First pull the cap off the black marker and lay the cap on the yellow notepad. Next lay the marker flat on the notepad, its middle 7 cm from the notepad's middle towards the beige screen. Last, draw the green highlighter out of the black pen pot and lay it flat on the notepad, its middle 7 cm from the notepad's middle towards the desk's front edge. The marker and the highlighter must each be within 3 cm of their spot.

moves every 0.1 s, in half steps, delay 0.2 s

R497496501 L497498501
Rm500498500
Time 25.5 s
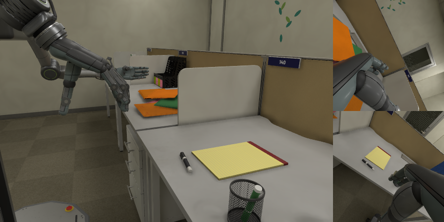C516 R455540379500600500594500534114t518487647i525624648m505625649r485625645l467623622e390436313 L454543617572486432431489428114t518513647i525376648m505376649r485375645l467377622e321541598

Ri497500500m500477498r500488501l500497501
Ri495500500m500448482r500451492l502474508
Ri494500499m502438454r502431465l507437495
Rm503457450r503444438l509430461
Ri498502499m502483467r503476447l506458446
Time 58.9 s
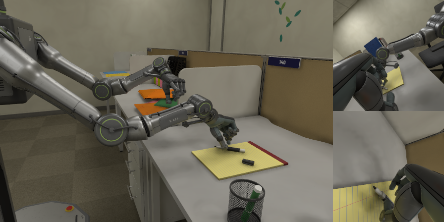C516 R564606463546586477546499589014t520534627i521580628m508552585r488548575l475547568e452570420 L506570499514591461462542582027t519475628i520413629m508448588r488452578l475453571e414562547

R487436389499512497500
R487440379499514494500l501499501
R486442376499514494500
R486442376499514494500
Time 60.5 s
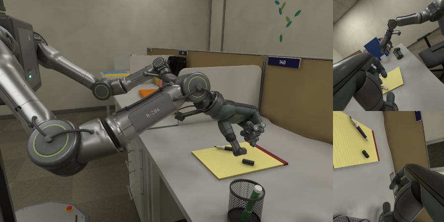C516 R556575385546580461571494571022t520528628i520583630m508552588r488548579l475546571e439557358 L506570499514591460462542582027t519475628i520413629m508448588r488452578l475453571e414562547

R486504376499514494500
R487502396499512494500
R490500428
R494498462
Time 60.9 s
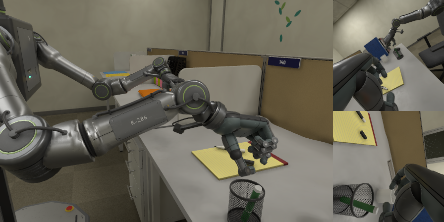C516 R554576362545579457576492564022t520528628i520583630m508552588r488548579l475546571e431551345 L506570499514591460462542582027t519475628i520413629m508448588r488452578l475453571e414562547

R495498485
R498496496498502499500
hold
hold
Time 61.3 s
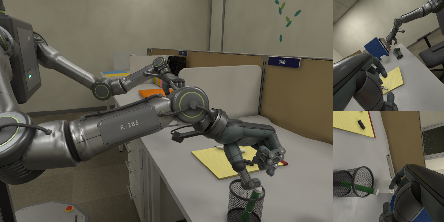C516 R553576353544578456578491562022t520528628i520583630m508552588r488548579l475546571e428548341 L506570499514591461462542582027t519475628i520413629m508448588r488452578l475453571e414562547

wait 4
R496496502
hold
hold
hold
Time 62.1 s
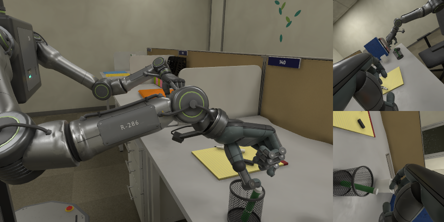C516 R553576353544578455578491561022t520528628i520583630m508552588r488548579l475546571e428548341 L506570499514591461462542582027t519475628i520413629m508448588r488452578l475453571e414562547

R496512507t500502500
R492528512t500504499i500497499m500500499r500500499l500500499
R492540516t500501500i500499500m499500500r500501500l500501500
R493540514t500501500i500499500r500501500
R493538514t501504499i501496499m500500498r500500498l500500499
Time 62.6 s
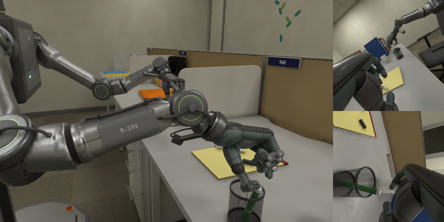C516 R552579354544578455578491561019t520530628i520582629m508552588r488548578l475546571e428550342 L506570499514591461462542582027t519475628i520413629m508448588r488452578l475453571e414562547

R492536512t500502500i500497500m501500500r500499500l500499500
Rt500503500i500496500m500500501
R495512504t500502501i500496501r500500501
Rt500503500i500496500
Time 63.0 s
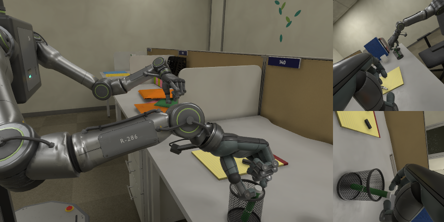C516 R552586356544578455578491561015t520533628i520579629m508551587r488548578l474546571e427554344 L506570499514591461462542582027t519475628i520413629m508448588r488452578l475453571e414562547

Rt500503500i500495500
Rt500503500i500495500
Rt500503500i500495500
Ri500495500
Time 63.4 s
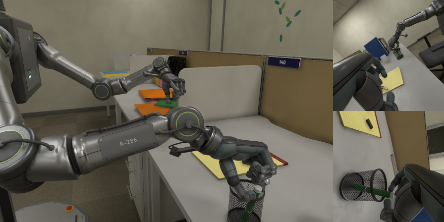C516 R551587356544578455578491561009t520536628i521574630m507551588r488548579l474546571e426556344 L506570499514591461462542582027t519475628i520413629m508448588r488452578l475453571e414562547

Rt500503500i501495500
Rt500503500i501495500
Rt501501499i501497498m500501500
R498484499t501506496i501493495m500500497r500500497l501501497
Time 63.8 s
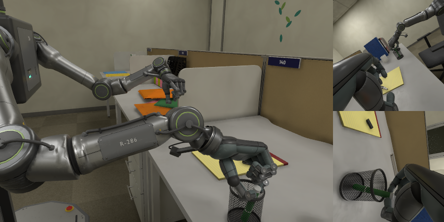C516 R551587356544578455578491561004t520539628i522569631m507551588r488548579l474546571e426556344 L506570499514591461462542582027t519475628i520413629m508448588r488452578l475453571e414562547

R500464493t501511494i502489493m500500496r500500496
R501436491m500500496l501501497
R501412491t501512496i502489495m500500496r500500497l501501497
R501396496m500500496r500500497
